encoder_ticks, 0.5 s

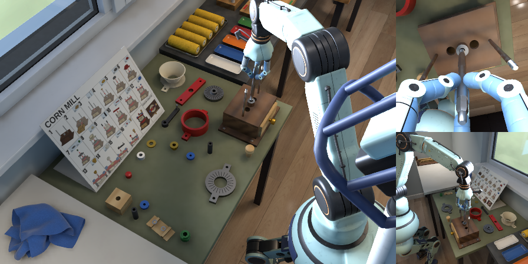R joints 68 20 91 11 66 88, 195 -459 236, 0 0 -100, -94 -35 0, 5, tips 0 -10 146, 9 5 146, -10 6 146. Torso joints 188. Base. Camera 277 570 1190, 7 -62 -78, -99 -11 0
2817,2270,3084,2171,2797,3046,5,0,-10,146,9,5,146,-10,6,146,188,0,0,2048

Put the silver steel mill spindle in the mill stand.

2815,2276,3098,2173,2778,3044,7,0,7,136,-11,-7,131,12,-7,130,188,0,0,2048
